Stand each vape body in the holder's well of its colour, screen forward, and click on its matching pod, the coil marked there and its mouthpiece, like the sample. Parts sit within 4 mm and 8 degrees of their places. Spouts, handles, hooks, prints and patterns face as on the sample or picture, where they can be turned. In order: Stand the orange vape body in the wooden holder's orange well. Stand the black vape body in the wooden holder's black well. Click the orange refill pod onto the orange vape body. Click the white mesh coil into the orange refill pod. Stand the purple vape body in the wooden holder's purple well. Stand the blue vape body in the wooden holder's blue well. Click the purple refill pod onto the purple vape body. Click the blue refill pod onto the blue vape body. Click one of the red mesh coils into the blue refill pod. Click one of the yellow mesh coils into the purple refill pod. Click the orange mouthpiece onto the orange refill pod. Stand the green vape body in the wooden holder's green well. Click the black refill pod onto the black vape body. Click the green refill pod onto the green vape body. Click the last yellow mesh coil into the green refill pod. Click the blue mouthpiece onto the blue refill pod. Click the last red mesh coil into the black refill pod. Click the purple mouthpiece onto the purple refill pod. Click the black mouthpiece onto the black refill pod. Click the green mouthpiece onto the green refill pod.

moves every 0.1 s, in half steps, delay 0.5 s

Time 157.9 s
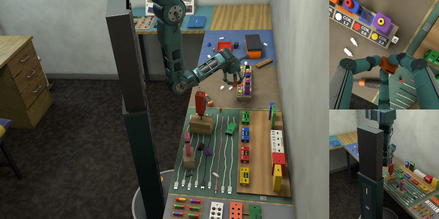C538 R568754626521597515480519404018t500485651i516509652m484509652e493713572

Ri488496495m512496495
R500500500i488496494m512496494
Ri488496494m512496494
Ri488496494m512496494
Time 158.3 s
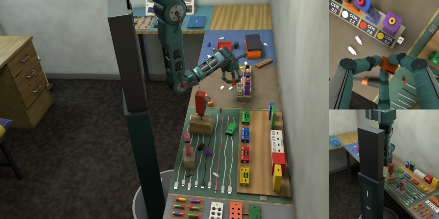C538 R567753628521597515482519403018t500485651i516509652m484509652e494713572

Ri488496495m512496495
Ri488496495m512496495
R502500502i488496495m512496495
R505498510498500502500i488496495m512496495
